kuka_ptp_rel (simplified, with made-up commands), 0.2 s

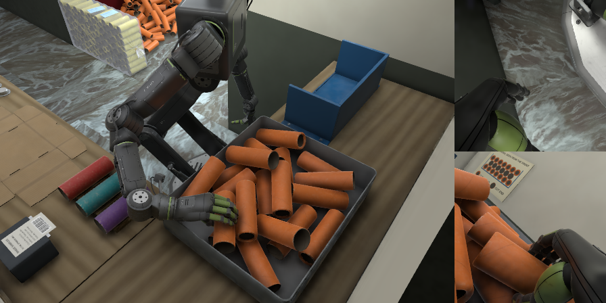R joints 129 144 -116 82 141 -68 -95, 206 -603 888, 67 13 -73, 70 23 68, 55, tips 15 10 125, 21 81 126, 4 81 126, -12 81 122, -27 81 110. L joints -8 16 -24 29 10 -25 15, 37 343 355, -68 15 -72, -74 -9 67, 96, tips 15 12 123, 21 -106 124, 4 -106 125, -13 -107 122, -28 -104 102. Torso joints 400. Base. Camera 360 -1117 1685, -19 68 -71, 97 26 -1

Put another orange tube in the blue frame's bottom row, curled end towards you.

R: PTP_REL {A1 0.43, A2 -0.10, A3 -0.44, A4 -0.44, A5 -0.12, A6 0.00, A7 -0.31}
R: GRIP(54.3)
R: SET_thumb({thumb_x -0.3, thumb_y -5.5, thumb_z 0.0})
R: SET_index({index_x 0.0, index_y 2.9, index_z 0.0})
R: SET_middle({middle_x 0.0, middle_y 2.9, middle_z 0.0})
R: SET_ring({ring_x 0.0, ring_y -2.7, ring_z 0.0})
R: SET_little({little_x -0.7, little_y -2.0, little_z 0.1})
L: PTP_REL {A1 -0.02, A2 0.01, A3 0.01, A4 0.07, A5 -0.05, A6 -0.06, A7 0.05}
